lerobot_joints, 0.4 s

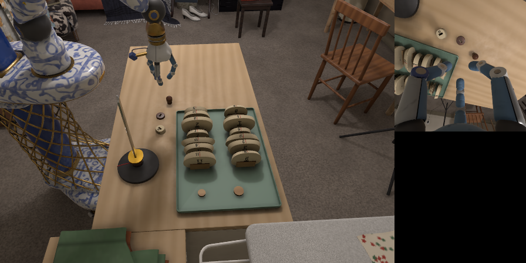R joints 32 32 36 107 -24 49 -74, 502 -28 201, 0 1 -100, 0 100 1, 38, tips 0 -27 147, 23 14 147, -23 13 147. Torso joints 590. Base. Camera 726 -807 803, -8 66 -75, 99 11 0
{"j1.pos": 32.0, "j2.pos": 31.9, "j3.pos": 36.1, "j4.pos": 107.3, "j5.pos": -24.0, "j6.pos": 48.8, "j7.pos": -73.8, "grip.pos": 27, "thumb_x.pos": 0.0, "thumb_y.pos": -27.0, "thumb_z.pos": 146.6, "index_x.pos": 23.2, "index_y.pos": 13.8, "index_z.pos": 147.0, "middle_x.pos": -23.1, "middle_y.pos": 13.3, "middle_z.pos": 146.7, "t1.pos": 590.4, "forward.pos": 0.0, "left.pos": 0.0, "turn_left.pos": 0.0}

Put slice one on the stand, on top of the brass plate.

{"j1.pos": 32.0, "j2.pos": 31.8, "j3.pos": 36.2, "j4.pos": 107.3, "j5.pos": -24.0, "j6.pos": 48.7, "j7.pos": -73.7, "grip.pos": 27, "thumb_x.pos": 0.0, "thumb_y.pos": -26.1, "thumb_z.pos": 146.6, "index_x.pos": 23.1, "index_y.pos": 13.6, "index_z.pos": 147.1, "middle_x.pos": -23.3, "middle_y.pos": 13.6, "middle_z.pos": 146.3, "t1.pos": 590.4, "forward.pos": 54.0, "left.pos": -42.8, "turn_left.pos": 6.5}
